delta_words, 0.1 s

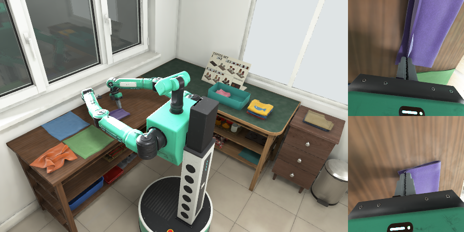R -383 1174 1676, 26 94 -22, 73 -34 -59, 2. L -519 1176 1506, 27 94 -21, 73 -35 -58, 2. Base. Camera 1963, 3 60 80, 100 -5 0

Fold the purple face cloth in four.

R left 2 away 2 tipaway 0 open 13 L left 3 away 2 tipaway 0 open 13 B500500500
